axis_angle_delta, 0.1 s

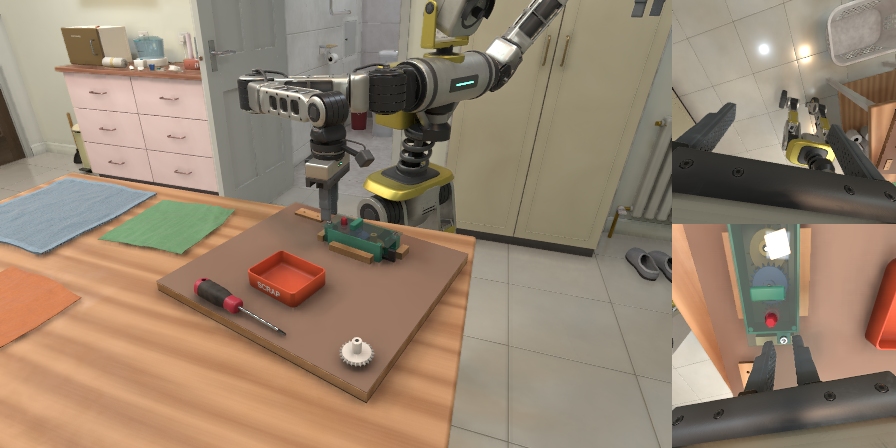R 136 -466 1016, 0 0 -100, 44 -90 0, 21. L 386 265 1375, 0 0 -100, 0 -100 0, 110. Base. Camera 733 -957 1400, -67 57 -47, 65 76 0

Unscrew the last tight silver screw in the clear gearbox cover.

right position: 0.0 0.0 -1.1; rotation: -0.19 -0.09 -0.98 0.4
left position: 0.0 0.0 0.0
base: 0.0 0.0 0.0
